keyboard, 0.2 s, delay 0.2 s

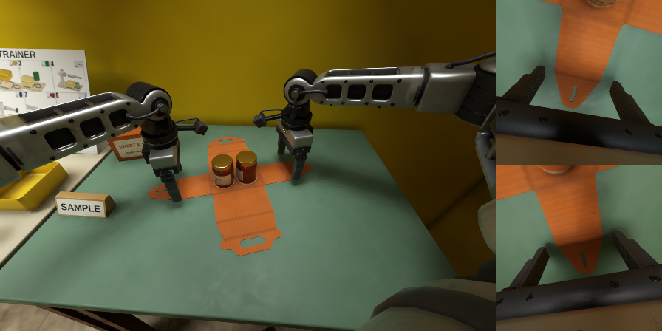R 111 364 419, 0 100 1, -23 -1 97, 98. L -181 364 348, 0 100 0, 23 0 -97, 97. Base. Head -24 42. Camera 1196, 0 67 74, 100 0 0

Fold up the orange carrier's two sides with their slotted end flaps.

R> f9 x8 L> f9 x8
